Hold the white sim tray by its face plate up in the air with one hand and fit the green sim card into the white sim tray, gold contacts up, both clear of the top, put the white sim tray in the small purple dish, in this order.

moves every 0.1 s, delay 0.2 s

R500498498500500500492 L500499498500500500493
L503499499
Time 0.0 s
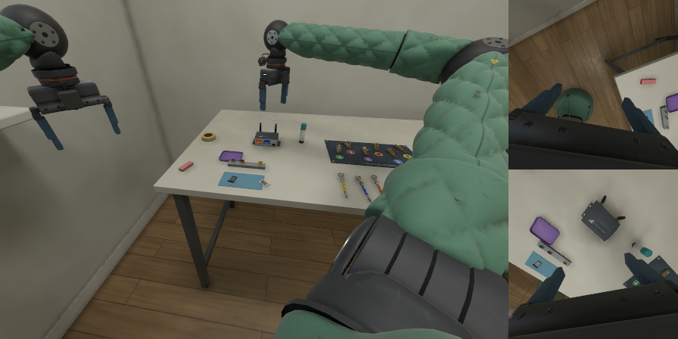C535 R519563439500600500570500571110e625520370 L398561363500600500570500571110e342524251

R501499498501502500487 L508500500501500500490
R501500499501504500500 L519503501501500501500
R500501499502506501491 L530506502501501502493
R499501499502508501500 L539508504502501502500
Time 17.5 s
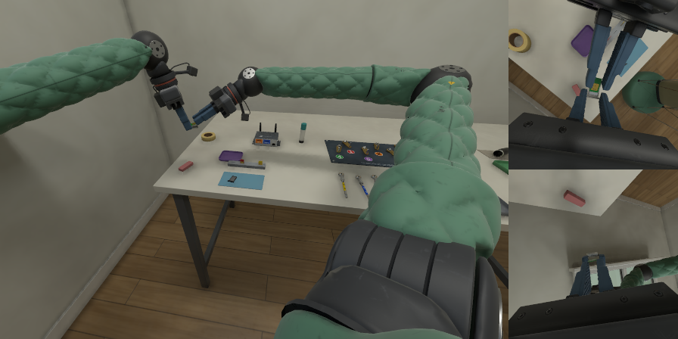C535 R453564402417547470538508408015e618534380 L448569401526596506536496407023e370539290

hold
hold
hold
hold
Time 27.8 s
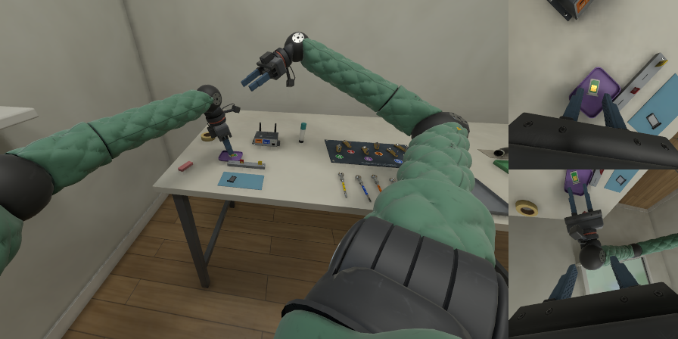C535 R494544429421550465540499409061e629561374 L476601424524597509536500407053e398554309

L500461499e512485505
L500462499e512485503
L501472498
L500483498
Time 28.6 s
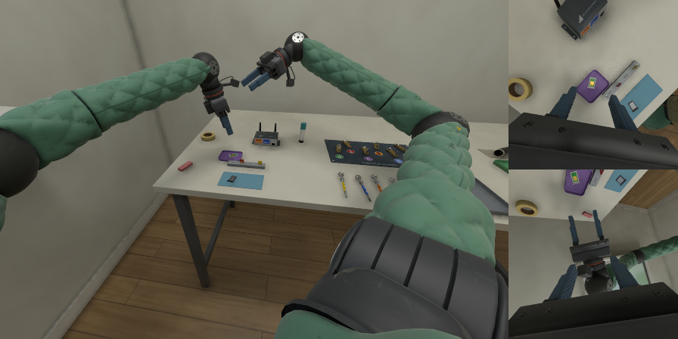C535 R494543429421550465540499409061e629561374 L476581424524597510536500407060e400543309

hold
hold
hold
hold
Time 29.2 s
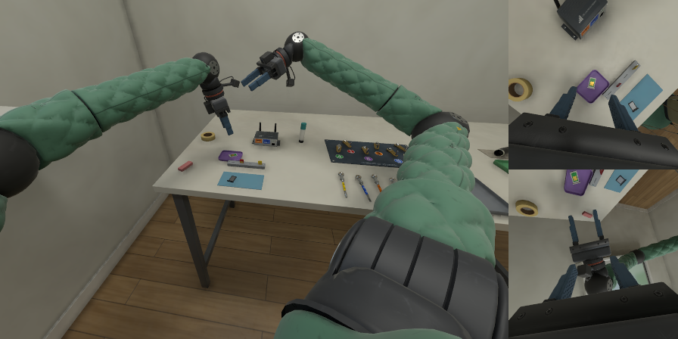C535 R494543429421550465540499409061e629561374 L476581424524597510536500407060e400543309

done
